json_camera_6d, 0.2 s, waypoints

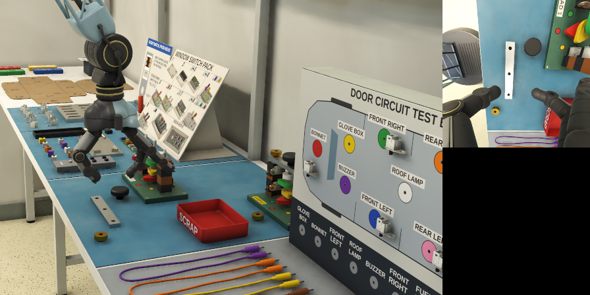R -241 61 1420, -1 95 31, 91 -12 41, 58, tips 0 -41 165, 30 122 159, 0 40 168, -30 122 159. Base. Camera 564, 4 -96 -28
{"arm": {"position": [-0.241, 0.061, 1.420], "rotation": [-0.424, -0.281, 0.861, 0.906, -0.119, 0.407], "gripper": 0.058, "thumb": [0.000, -0.041, 0.165], "index": [0.030, 0.122, 0.159], "middle": [0.000, 0.040, 0.168], "ring": [-0.030, 0.122, 0.159]}, "base": [0.000, 0.000, 0.000]}

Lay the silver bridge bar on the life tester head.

{"arm": {"position": [-0.248, 0.102, 1.417], "rotation": [-0.421, -0.275, 0.865, 0.907, -0.102, 0.409], "gripper": 0.058, "thumb": [0.000, -0.042, 0.166], "index": [0.030, 0.125, 0.157], "middle": [0.000, 0.040, 0.168], "ring": [-0.030, 0.126, 0.156]}, "base": [0.000, 0.000, 0.000]}
